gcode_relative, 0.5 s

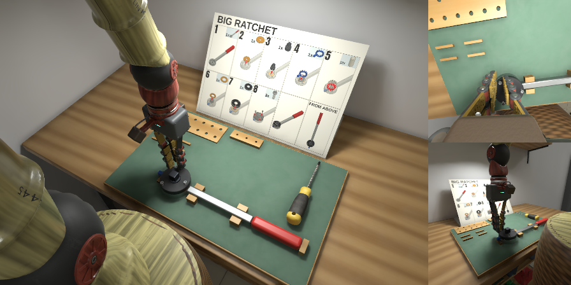R 363 89 66, 0 0 -100, -15 -99 0, 14. Camera 18 -244 654, 56 35 -75, 47 -88 -6

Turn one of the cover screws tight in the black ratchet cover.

G91 G1 X-3.3 Y5.8 Z0.1 A-0.2 B-0.1 C48.9 S0.3
